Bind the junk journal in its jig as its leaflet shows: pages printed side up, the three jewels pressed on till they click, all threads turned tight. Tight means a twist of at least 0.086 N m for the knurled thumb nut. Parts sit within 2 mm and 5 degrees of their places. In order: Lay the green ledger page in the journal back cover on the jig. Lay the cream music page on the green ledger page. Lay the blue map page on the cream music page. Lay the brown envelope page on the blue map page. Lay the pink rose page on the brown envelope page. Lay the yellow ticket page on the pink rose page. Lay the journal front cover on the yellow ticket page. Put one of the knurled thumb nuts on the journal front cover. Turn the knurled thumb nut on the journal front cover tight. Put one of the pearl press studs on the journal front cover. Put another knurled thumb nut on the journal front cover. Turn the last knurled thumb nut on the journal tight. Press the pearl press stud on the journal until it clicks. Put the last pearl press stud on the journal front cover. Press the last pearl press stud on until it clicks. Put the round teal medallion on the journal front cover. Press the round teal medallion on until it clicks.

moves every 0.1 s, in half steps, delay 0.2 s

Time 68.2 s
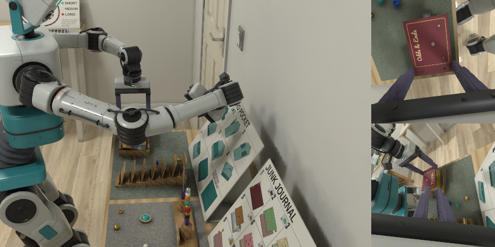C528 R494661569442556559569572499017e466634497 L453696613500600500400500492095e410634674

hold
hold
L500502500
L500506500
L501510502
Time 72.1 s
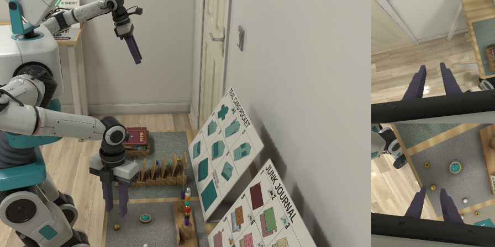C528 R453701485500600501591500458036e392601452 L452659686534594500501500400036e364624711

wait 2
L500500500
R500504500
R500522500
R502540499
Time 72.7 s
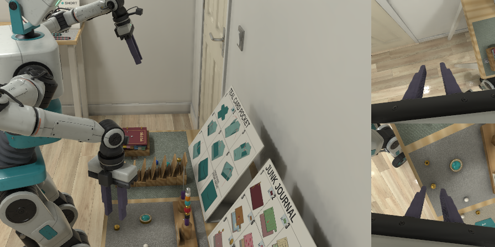C528 R452701485500600500591500458036e393601452 L452659686534594500501500400036e364624711

R503546501
R501542502e521516496
R500532500
R500520500
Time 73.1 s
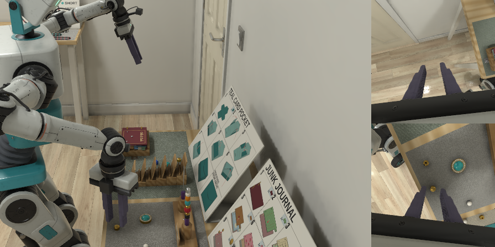C528 R453709485500600500591500458036e398604452 L452659686534594500501500400036e364623711

R500510500
hold
hold
R500500500500500500464
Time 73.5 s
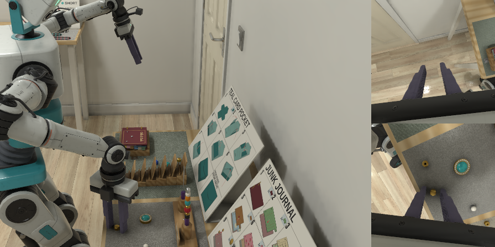C528 R453713485500600500591500458036e399605451 L452659686534594500501500400036e364623711

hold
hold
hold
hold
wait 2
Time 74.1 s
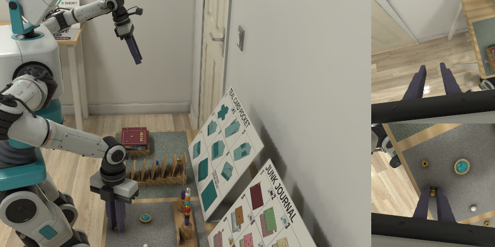C528 R453713485500600500591500458015e399605451 L452659686534594500501500400036e364623711

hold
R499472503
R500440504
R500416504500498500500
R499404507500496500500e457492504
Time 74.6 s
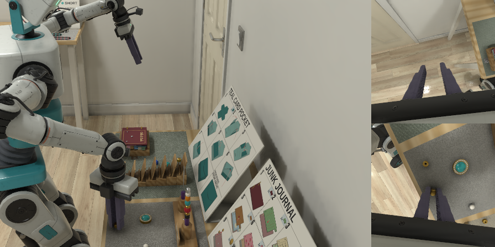C528 R453707485500600500591500458015e396603452 L452659686534594500501500400036e364623711

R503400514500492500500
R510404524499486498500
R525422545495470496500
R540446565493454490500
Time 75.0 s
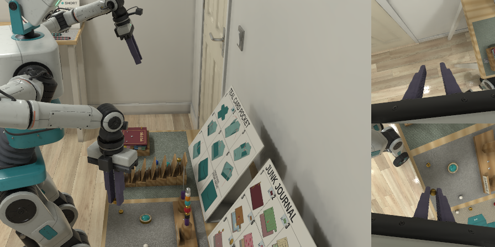C528 R454685488502600499593498464015e389601453 L452659686534594500501500400036e364624711

R551476577493444486500
R555500582493440486500
R551510586493438486500
R544510590493438486500
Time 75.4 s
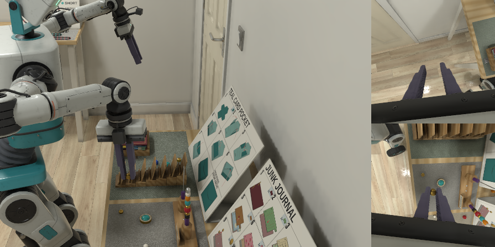C528 R464678504512599496599488504015e405606452 L452659686534594501501500400036e364624711

R532508594494438488500
R522508596495438489500
R511510600495436491500
R501510603495436496500
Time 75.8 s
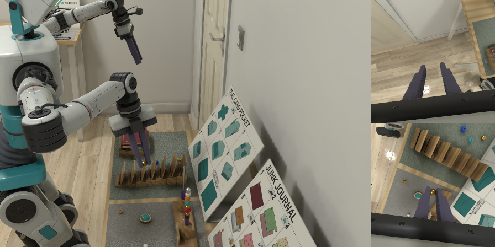C528 R472680525522597499584481550015e427618456 L452659686534594501501500400036e364624711

R488510605495438498500e590560562
R480510607495438498500e586556575
R473508610495436498500e582554591
R467510611495438503500e576550605
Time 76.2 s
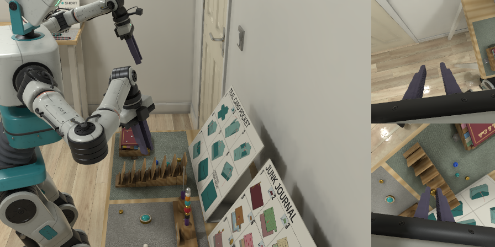C528 R469683551524597507544483588015e448632470 L452659686534594501501500400036e364624711

R464510610492438506500e569538613
R459510609492438506500e560510618
R456510608490440507500e555484616
R455510606490442507500e543482620
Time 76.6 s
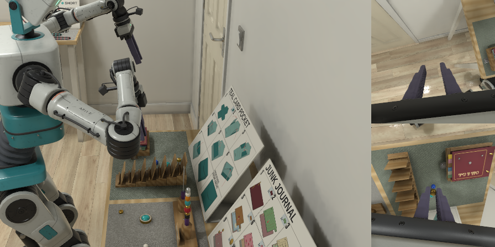C528 R462685573516598510504489599015e464639495 L452659686534594501501500400036e364624711

R453508605489444510500e531474623
R452508603490444512500e519476621
R455510597489448510500
R460514588491454509500
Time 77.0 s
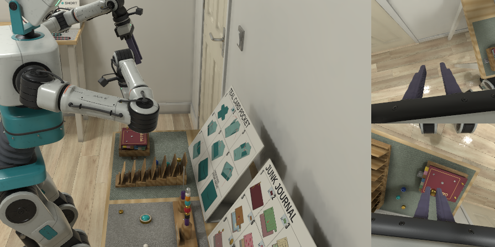C528 R452687596506600505461498592015e472634523 L452659686534594501501500400036e364624711

R470520569496464506500
R483526547499478503500
R494518523500490500500
R499506507
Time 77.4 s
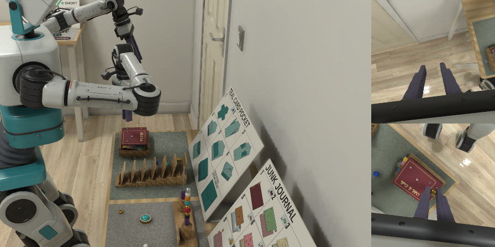C528 R446691612500600500437500578015e470635542 L452659686534594501501500400036e364624711

hold
hold
R500520500
R498540501
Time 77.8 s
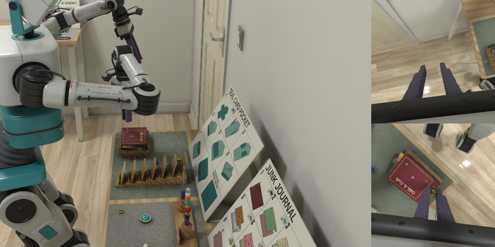C528 R446692613501600500436500577015e470635542 L452659686534594500501500400036e364624711

R500536500
R500524500
R500516500
R500512500
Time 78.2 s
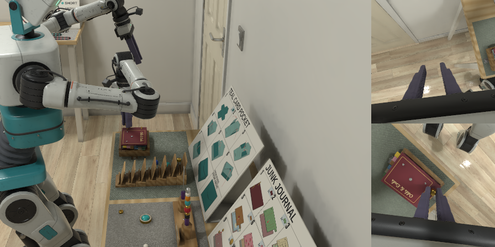C528 R446700613500600500437500577015e470639542 L452659686534594500501500400036e364624711

R500508500
hold
hold
R500504500500544500500
R500504500500590500500
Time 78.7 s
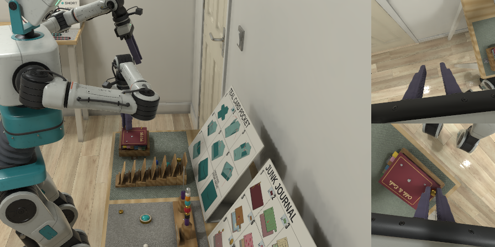C528 R446701613500600500437500577015e469640542 L452659686534594500501500400036e364624711

R500504500500604500500
R500504500500606500500
R500504500501606502500
R500504500501606502500
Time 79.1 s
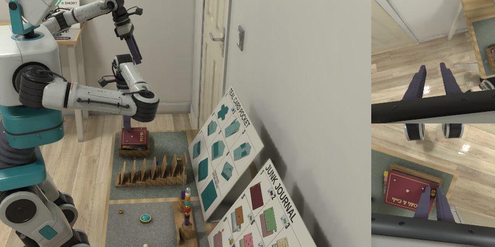C528 R446701613501600500494500600015e469642542 L452659686534594500501500400036e364624711

R500504500500606500500e500502500
R500504500500606500500
R500504500500606500500
R500504500500608500500
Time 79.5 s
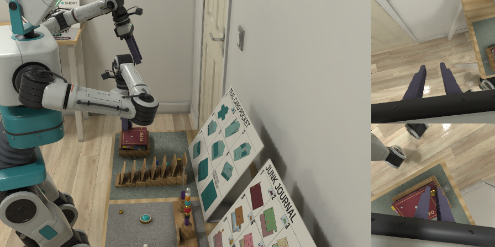C528 R446701613500600500575500566015e468644542 L452659686534594500501500400036e364624711

R500504500500608500500e502492499
R500504500500606500500
R500504500500606500500
R500504500500606500500e498506501
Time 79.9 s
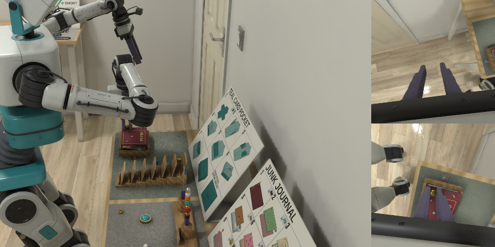C528 R446701613500600500600500501015e468644542 L452659686534594500501500400036e364624711

R500504500500606500500e504490498
R500504500500606500500
R502504499500606500500
R502504499500606500500e497510499
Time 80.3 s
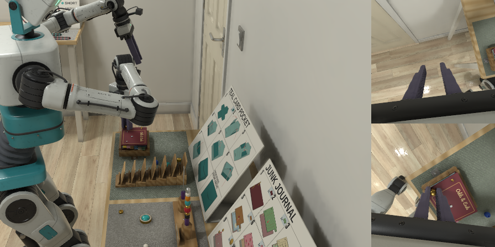C528 R446701613500600500570500428015e468644542 L452659686534594500501500400036e364624711

R502504499500606500500e504490498
R502504499500606500500
R502504499500606500500
R502504499500606500500
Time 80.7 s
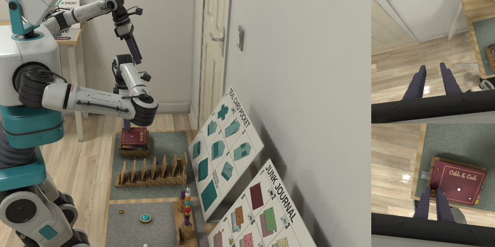C528 R446701613500600500496500400015e468644542 L452659686534594500501500400036e364624711

R502504499500606500500
R502504499500600500510
R502504499500562500508
hold
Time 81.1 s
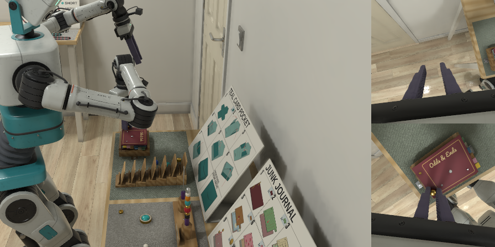C528 R446701613500600500426500433015e467648542 L452659686534594500501500400036e364624711

R502504499500504500500
hold
hold
R498498501500492500500
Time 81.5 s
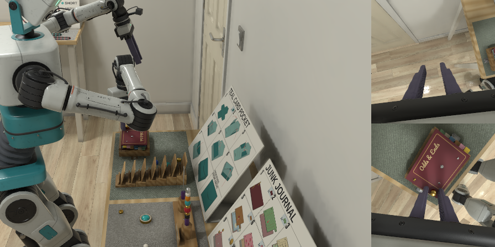C528 R446701613500600500415500448023e467649542 L452659686534594500501500400036e364624711

R500500500500454500500
R500500500500412500500
R500498500500394500500
R500498500500392500500
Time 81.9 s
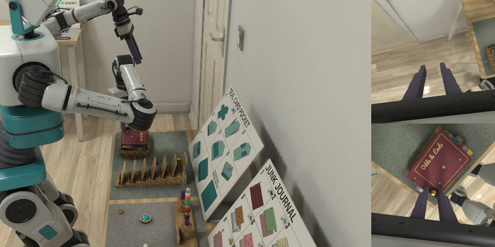C528 R446701613500600500430500428023e467647542 L452659686534594500501500400036e364624711

R500500500500392500500
R503500501500392500500
R502500499500392500500
R500498500500392500500
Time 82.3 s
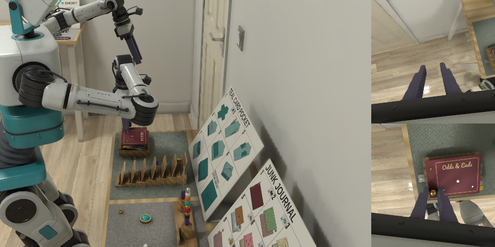C528 R446701613500600500506500400023e469643542 L452659686534594500501500400036e364624711

R500500500500392500500
R500500500500392500500
R500500500501390502500
R500498500501390502500
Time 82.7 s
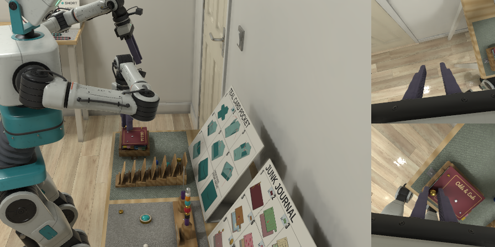C528 R446701613500600500578499437023e469639542 L452659686534594500501500400036e364624711

R500500500500392500500
R498500501500392500500
R500498500500392500500
R500500500500392500500
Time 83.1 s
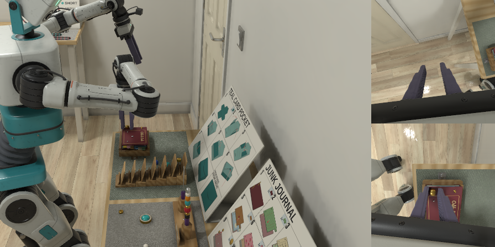C528 R446701613500600500599500516023e470636542 L452659686534594500501500400036e364624711

R500500500501392502500
R500498500501392502500
R500500500500392500500
R500500500500392500500
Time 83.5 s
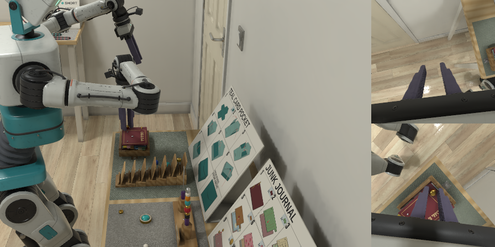C528 R446701613500600500545500589023e471634542 L452659686534594500501500400036e364624711

R500500500500392500500
R500500500500392500500
R500500500500392500500
R500500500500390500500
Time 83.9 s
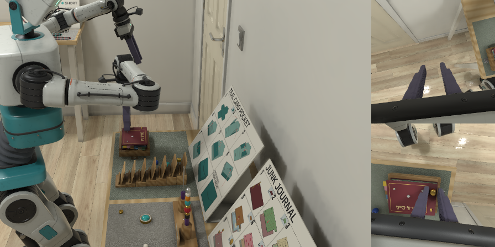C528 R446701613500600500465500594023e471632542 L452659686534594500501500400036e364624711

R500500500500390500500
R500498500500392500500
R501498502500392500500
R500500500500400500500
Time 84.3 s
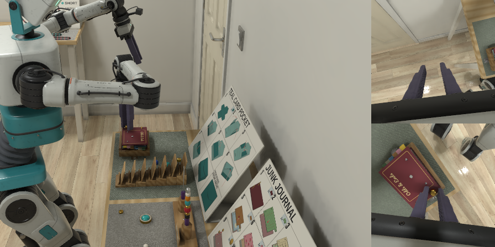C528 R446701613500600500411500546023e471630542 L452659686534594500501500400036e364624711

R500500500500438500500
R500500500
hold
R500500500500500500477
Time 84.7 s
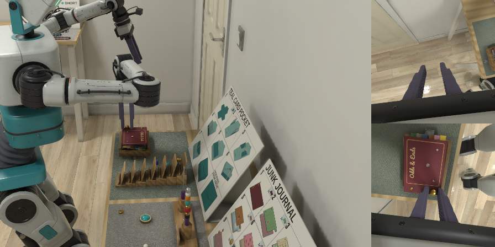C528 R446701613500600500401500488023e471629542 L452659686534594500501500400036e364624711

hold
hold
hold
hold
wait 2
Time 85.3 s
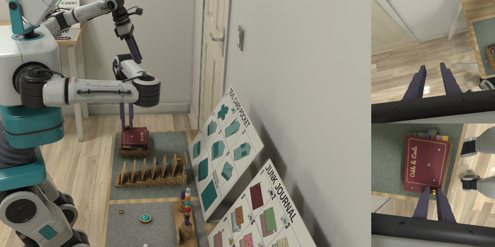C528 R446701613500600500401500488014e471629542 L452659686534594500501500400036e364624711

hold
R500500500500546500500
R500500500500592500500
R500500500499608498500
R500500500499608498500
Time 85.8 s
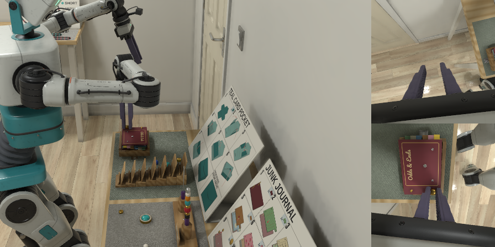C528 R446701613500600500403500523014e471630542 L452659686534594500501500400036e364624711

R500500500500608500500
R500500500500608500500
R500500500500608500500
R500500500500608500500
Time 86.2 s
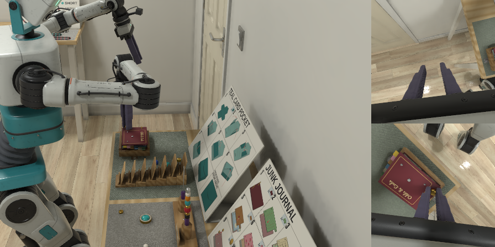C528 R446701613500600500452500588014e471631542 L452659686534594500501500400036e364624711

R500500500500610500500
R500500500500610500500
R500500500500608500500
R500500500500608500500
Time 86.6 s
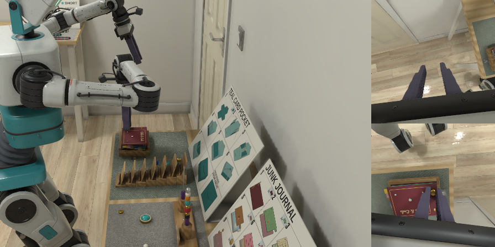C528 R446701613500600500533500594014e471633542 L452659686534594500501500400036e364624711

R500500500500608500500
R500500500500608500500
R500502500500608500500
R500502500500608500500
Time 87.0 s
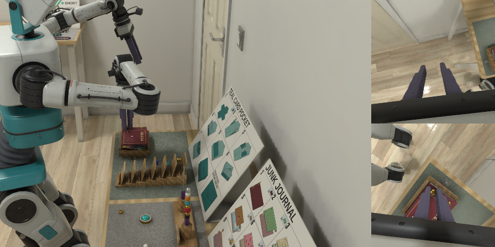C528 R446701613500600500592500539014e470636542 L452659686534594500501500400036e364624711

R500500500500608500500
R501502502500608500500
R501502502500610500500
R503502501500610500500
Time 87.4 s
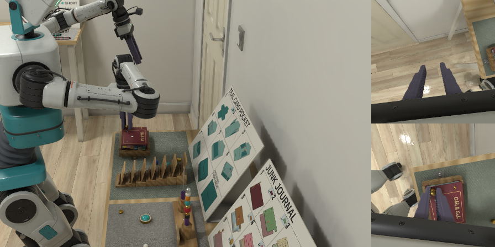C528 R446701613500600500591500459014e470639542 L452659686534594500501500400036e364624711

R502502499500608500500
R502502499500608500500
R502502499500608500500
R502502499500608500500
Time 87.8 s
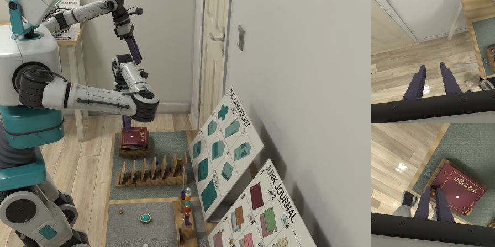C528 R445701613500600500530500405014e469642542 L452659686534594500501500400036e364624711

R502502499500610500500e496510502
R502502499500610500500
R502502499500608500500
R502502499500600500510
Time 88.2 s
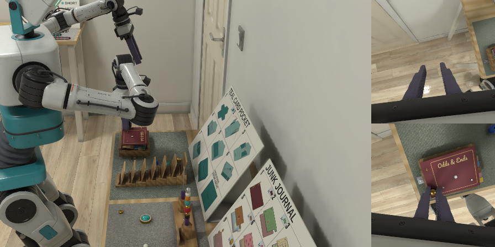C528 R445701613500600500449500414014e468645542 L452659686534594500501500400036e364624711

R502502499498562501508
R502502499498522501500
R500500500
R498498501502492499500
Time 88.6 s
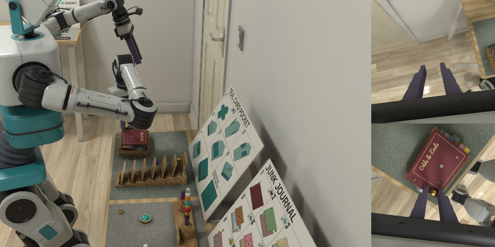C528 R446701613500600500414500448022e467647542 L452659686534594500501500400036e364624711

R498498501502452499500
R500500500500412500500
R500500500500394500500
R500500500500392500500
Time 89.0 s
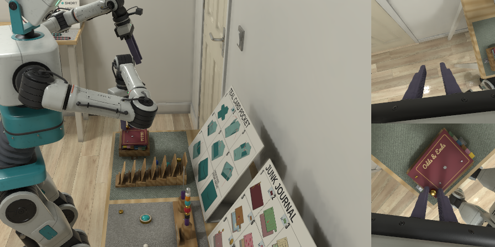C528 R446701613500600500446500416022e468646542 L452659686534594500501500400036e364624711

R500500500500392500500
R500500500500392500500
R500500500500392500500
R500500500500392500500
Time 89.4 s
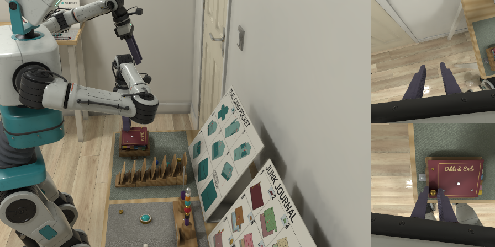C528 R446701613500600500516500401022e469642542 L452659686534594500501500400036e364624711

R500498500501392502500
R500500500501390502500
R502500499500390500500
R500500500500392500500
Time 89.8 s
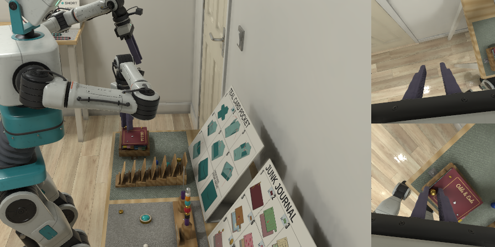C528 R446701613500600500584500446022e470638542 L452659686534594500501500400036e364624711

R498500501500392500500
R500500500500392500500
R500500500500392500500
R500500500501392502500
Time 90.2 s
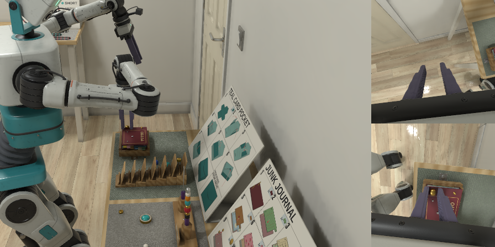C528 R446701613500600500596500526022e470636542 L452659686534594500501500400036e364624711

R500498500501392502500
R500500500500392500500
R500500500500392500500
R500500500500392500500
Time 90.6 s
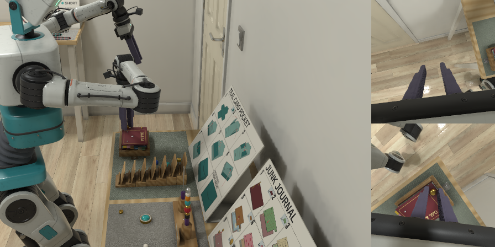C528 R446701613500600500546500589022e471633542 L452659686534594500501500400036e364624711

R500500500500392500500
R500500500500390500500
R500500500500390500500
R500500500500392500500
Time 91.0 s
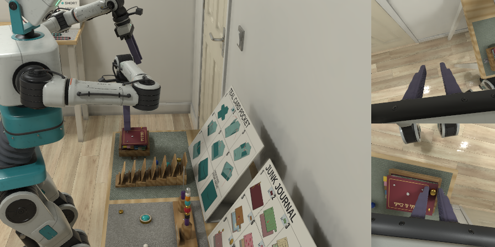C528 R446701613500600500464500593022e471631542 L452659686534594500501500400036e364624711

R500500500500392500500
R501500502500392500500
R501500502500392500500
R500500500500400500500
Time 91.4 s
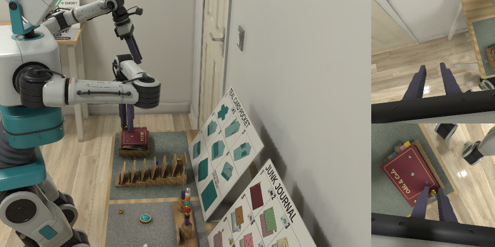C528 R446701613500600500407500536022e471630542 L452659686534594500501500400036e364624711

R499500498500438500500
R499498498500478500500
R500498500
R501500502500502500478
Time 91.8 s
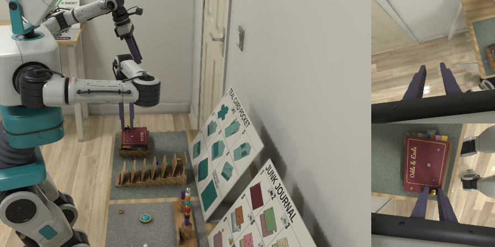C528 R446701613500600500401500488022e471629542 L452659686534594500501500400036e364624711

hold
hold
hold
hold
